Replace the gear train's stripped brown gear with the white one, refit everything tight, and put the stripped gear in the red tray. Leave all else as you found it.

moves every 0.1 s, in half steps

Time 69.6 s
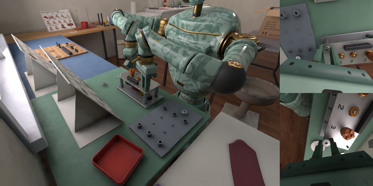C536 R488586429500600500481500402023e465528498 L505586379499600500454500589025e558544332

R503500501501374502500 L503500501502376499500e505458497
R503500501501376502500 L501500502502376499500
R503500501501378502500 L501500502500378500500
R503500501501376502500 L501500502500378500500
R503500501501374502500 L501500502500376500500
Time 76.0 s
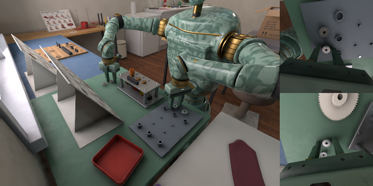C536 R455609433500600500591500458039e464535502 L540606370500600500408500461039e588540318

R500472500 L503476501500502500500
R503452501500496500500 L503464501500530500500
R504438503500490500500 L501458502500570500500
R506438508500462500500 L490450503500598500500
R512452514500426500500 L477444507500610500500
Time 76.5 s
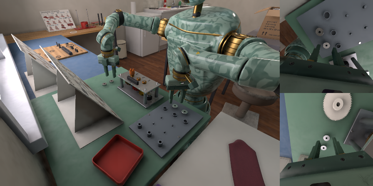C536 R456597433500600500595500469039e465529505 L539597371500600500400500503039e589536318

R516466519500400500500 L462436512498614501500
R515472522503392501500 L447430515497614499500
R515474522503390501500 L436430520499614498500
R514474520500388500500 L431434528500616500484
R514474520500390500500 L425448537500612500500
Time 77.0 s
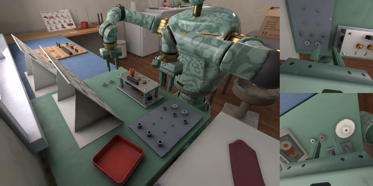C536 R459590439500600500580501559039e468523510 L525579375500600500452500588027e575533324

R517474521503388501500 L418464550500610500500
R517474521503388501500 L413480559500602500500
R515474522502390499500 L412492561499594503500
R515476522502392499500e512480521 L417498561499584503500
R516476519502398499500e512478516 L424502558501576502500
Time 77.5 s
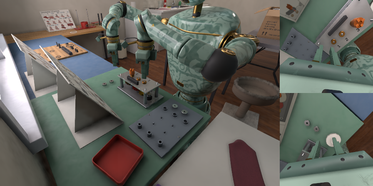C536 R463583444500600500493500600039e471518516 L503574389501600500539500592023e551537339

R513480513501416502500e511482513 L435502550501564502500
R510486511500442500500 L450502538499550503500e459512552
R505492506500468500500 L465502529499536503500
R502496504502488499500 L476500519499522503500
L487500509501512502500
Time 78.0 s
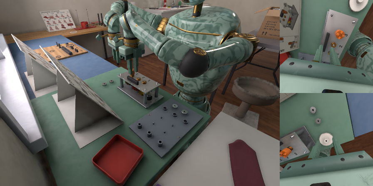C536 R465580447500600500449500586039e472515518 L490574398500600500573500568023e540541351

R502498499500500500500
hold
hold
hold
R500500500 L500514500
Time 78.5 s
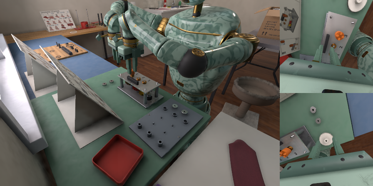C536 R465580446500600500449500586039e472515518 L490575399500600500575500566023e540542352

L500528500
L500536500
L500536500
L500536500
L502532499
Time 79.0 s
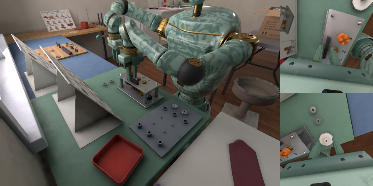C536 R465580446500600500449500586039e472515518 L489584399500600500575500566023e540549352

L502524499
L501514502
L501506502
hold
L502500499
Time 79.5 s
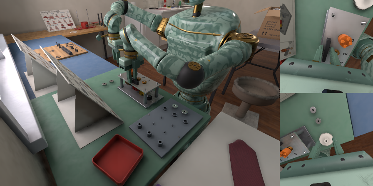C536 R465580446500600500449500586039e472515518 L489587399500600500575500566023e541552352

L502500499498500501477
hold
hold
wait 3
L501488502
L501478502
